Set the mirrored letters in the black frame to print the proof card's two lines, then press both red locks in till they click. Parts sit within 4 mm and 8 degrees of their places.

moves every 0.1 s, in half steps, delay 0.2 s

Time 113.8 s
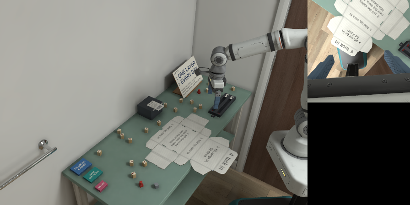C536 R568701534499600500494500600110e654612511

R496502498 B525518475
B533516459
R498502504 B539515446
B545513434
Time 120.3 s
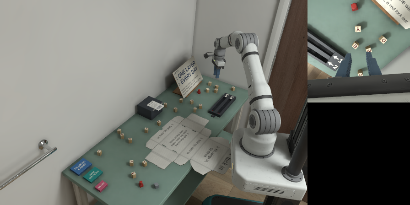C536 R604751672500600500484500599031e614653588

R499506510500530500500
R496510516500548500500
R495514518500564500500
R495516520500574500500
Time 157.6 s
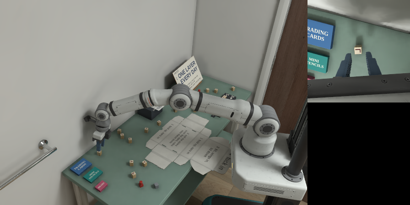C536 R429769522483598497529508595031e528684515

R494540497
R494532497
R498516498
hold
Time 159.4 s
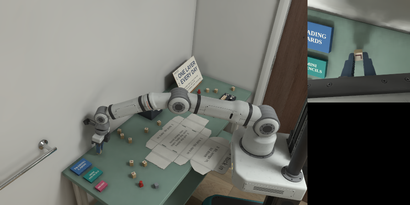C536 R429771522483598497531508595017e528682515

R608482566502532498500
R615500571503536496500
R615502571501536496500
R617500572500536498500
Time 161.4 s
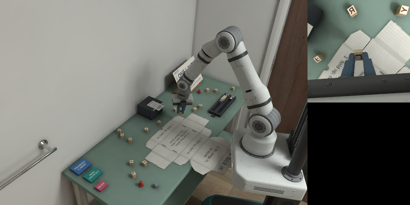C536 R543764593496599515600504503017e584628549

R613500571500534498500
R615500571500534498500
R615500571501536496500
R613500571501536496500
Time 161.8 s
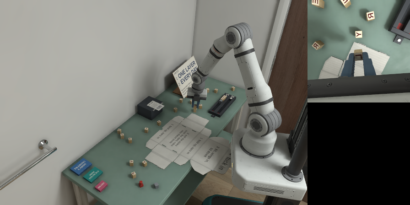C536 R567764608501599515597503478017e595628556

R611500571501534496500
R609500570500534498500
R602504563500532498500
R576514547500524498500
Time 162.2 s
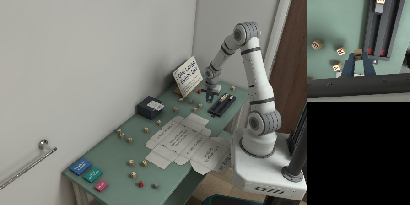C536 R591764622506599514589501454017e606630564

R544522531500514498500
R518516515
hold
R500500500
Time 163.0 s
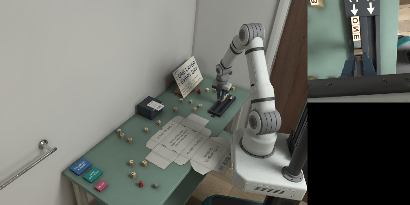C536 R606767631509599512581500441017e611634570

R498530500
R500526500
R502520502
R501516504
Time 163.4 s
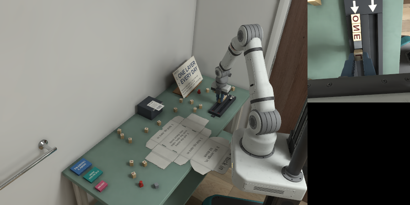C536 R605772631509599512581500441017e610637574

R501510504
R500508502
hold
hold
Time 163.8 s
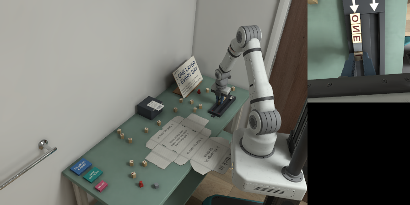C536 R605775631509599512581500441017e610638576

hold
R500500500500500500514
hold
hold
hold
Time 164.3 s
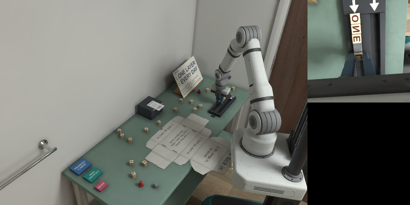C536 R605776631509599512581500441024e610639576

R498486498
R497464495
R477452476500492500500
R448460442498480502500
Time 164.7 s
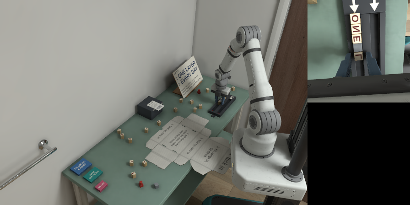C536 R605774631509599512581500441031e610636573

R422476414496472501500
R411490402496470501500
R409498400498468502500
R407500400496468501500
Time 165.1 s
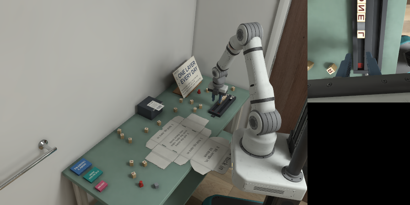C536 R593767618507599512588500453031e604629562

R407500400496468501500
R407500400496468501500
R408500398496468501500
R408500398496468501500
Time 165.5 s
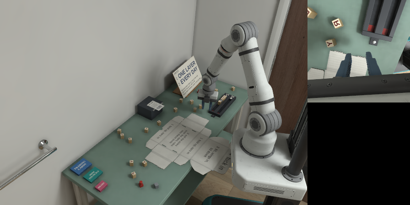C536 R574766598504599511597499475031e594626552

R407500400496468501500
R407500400494468501500
R407500400494468501500
R407500400496468501500
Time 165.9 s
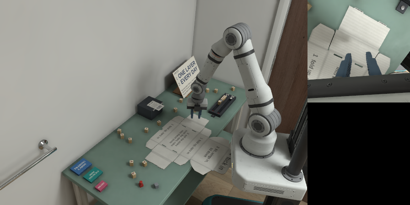C536 R555766577501600510600499498031e584625541

R407500400496466501500
R406500397496468501500
R405502399494468499500
R408502398494468499500
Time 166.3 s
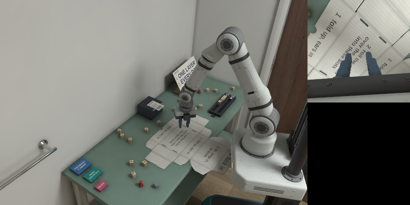C536 R535766556499600507598499521031e575626530

R405500399496468499500
R405500399496468499500
R405500399494468499500
R407500400494466499500
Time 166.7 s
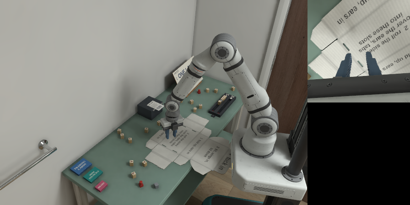C536 R516766535499600504590499543031e565630519

R407500400496468499500
R411502402496470499500
R425508418496474499500
R449518446498482500500
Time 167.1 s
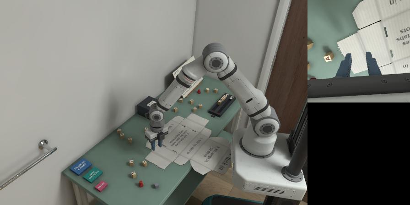C536 R497766514500600502578499563031e556637508

R474520472498490500500
R492512489
hold
hold
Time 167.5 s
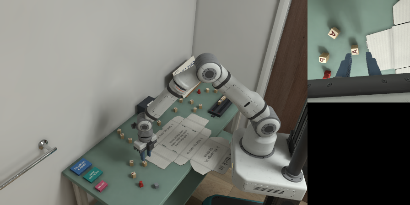C536 R488769503501600500570499571031e551642504

hold
R498518498
R497534493
R497540492
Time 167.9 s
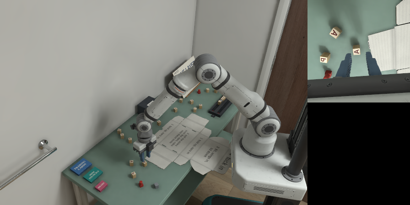C536 R488770503500600500570500571031e550643504

R499530496500500502500
R502518500
hold
hold
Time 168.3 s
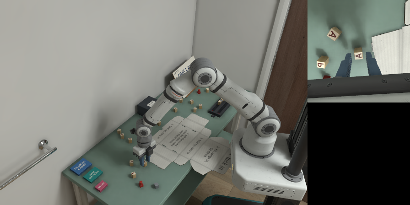C536 R487777502500600500570500571031e547647504

R500498500500500500469
hold
hold
hold
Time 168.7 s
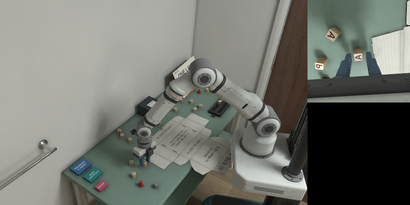C536 R487777502500600500570500571028e547647504

hold
hold
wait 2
R500474500
R505450505
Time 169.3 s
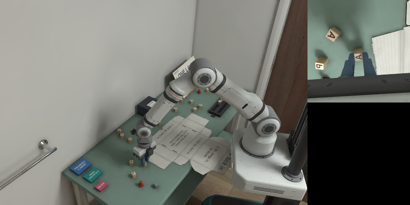C536 R487777502500600500570500571017e547647504

R526434528500510500500
R553438556500518500500
R575460582500526500500
R587484594500530498500
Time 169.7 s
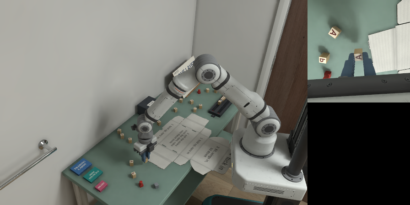C536 R491767506500600500573500568017e555638507

R593500600502534498500
R593500600502534498500
R593500600500532500500
R593500600500532500500
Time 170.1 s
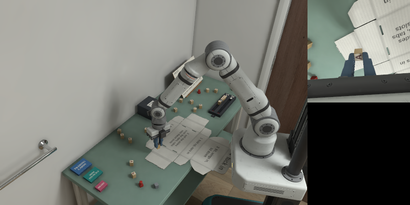C536 R509764525500600500586500550017e565630518

R593500600502534498500
R593500600502534498500
R591500600502532498500
R590500602500532500500
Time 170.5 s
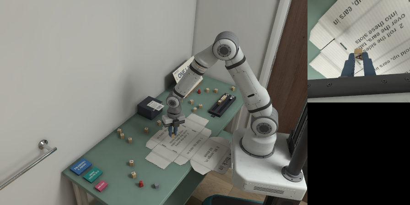C536 R528764546500600500596500528017e575626529

R590500602500532500500
R592500602500534498500
R593500600502534498500
R590500602502532498500
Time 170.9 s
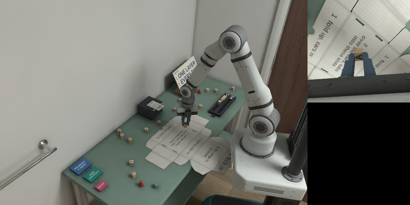C536 R548764567499600499600501505017e585624540

R590500602502532498500
R590500604500532498500
R590500604500534500500
R590500604502534500500
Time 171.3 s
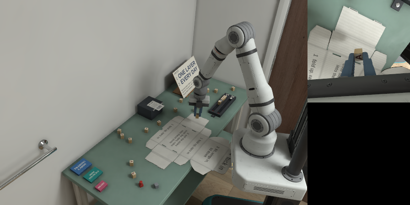C536 R567764588500600500598500481017e595625551

R592500604502532498500
R590500602500532498500
R588502602500532498500
R583504595500530498500
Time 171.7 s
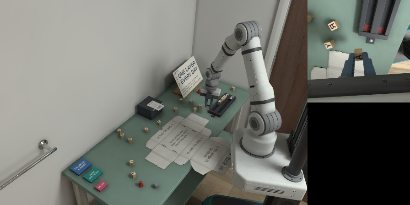C536 R586764609500600500591500459017e606628562

R562514572502522498500
R536522544502514498500
R513518520
R503508507
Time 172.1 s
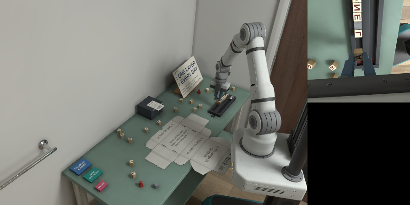C536 R602766626500600500582500442017e612634571

hold
hold
R500512500
R500524500
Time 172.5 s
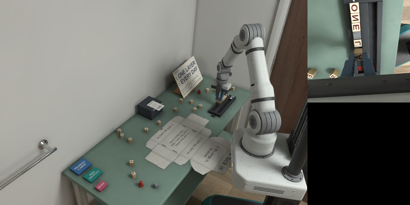C536 R603767627501600500581500441017e612635572

R500530500
R500526502
R502520502
R503516505
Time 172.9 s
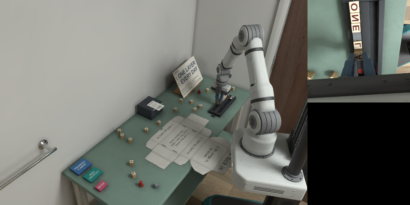C536 R603772627501600500581500441017e612638575

R502512502
R500508500
hold
hold
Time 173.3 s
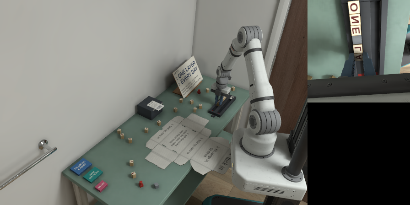C536 R603775628500600500581500441017e612639577

R500502500500500500514
hold
hold
hold
hold
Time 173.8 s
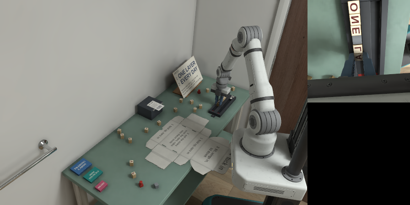C536 R603775628500600500581500441026e612639577

hold
R498488500
R496466499
R473454490500492502500
R433458476500478502500
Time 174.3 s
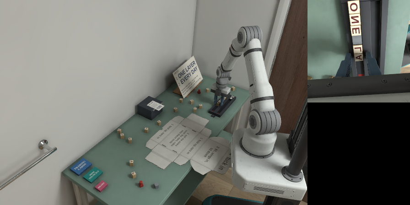C536 R603774628500600500581500441031e612637575

R398474465500468500500
R381488458500464498500
R381496456498464500500
R385500459498464502500
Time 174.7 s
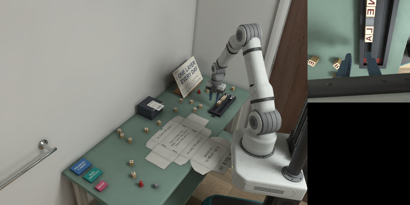C536 R587767623500600501589500455031e603634568

R404506466500470502500
R434518478500480500500
R467518489500490500500
R488512496
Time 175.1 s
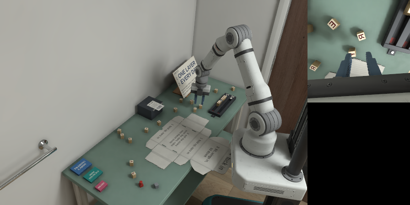C536 R565767615500600500597500477031e591635565

hold
hold
hold
hold
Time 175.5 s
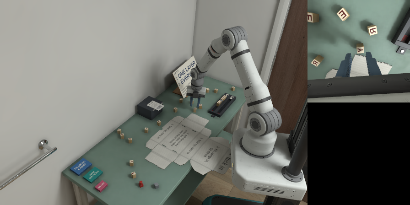C536 R563769614500600500598500480031e590636565

R506516503
R510534503500498500500
R508540503
R502532500
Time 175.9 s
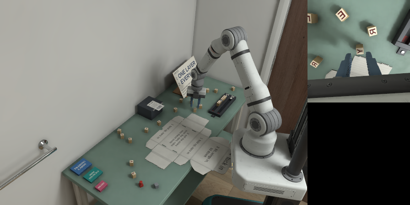C536 R564773614500600500598500480031e590638567

R500516500
hold
R500500500
R500500500500500500469
